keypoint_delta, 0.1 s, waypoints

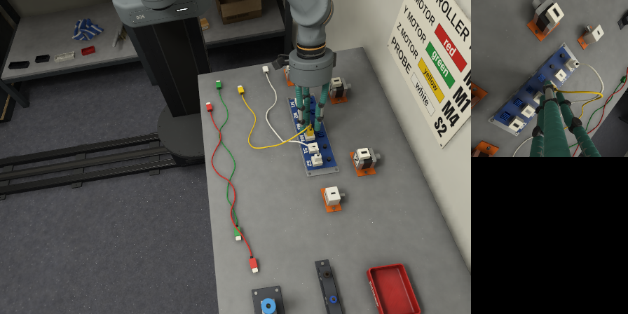R 120 725 506, 2 94 -33, 13 -33 -94, 28. Camera 774, -9 86 50, 99 11 0

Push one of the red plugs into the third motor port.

R500460510500500500500500500
